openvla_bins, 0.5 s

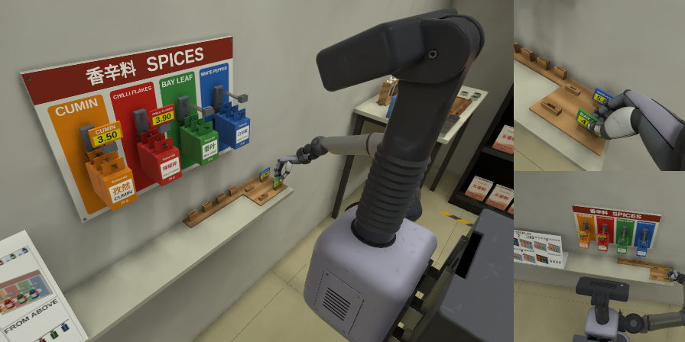R 85 29 1151, -35 91 22, -74 -41 53, 1, tips 13 33 105, 17 46 105, 4 46 105, -11 45 102. Base. Camera 1522, 4 -81 -58

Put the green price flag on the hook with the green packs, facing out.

136 98 95 128 128 128 0 128 128 128 128 128 128 128 127 128 128 128 128 128 128 128
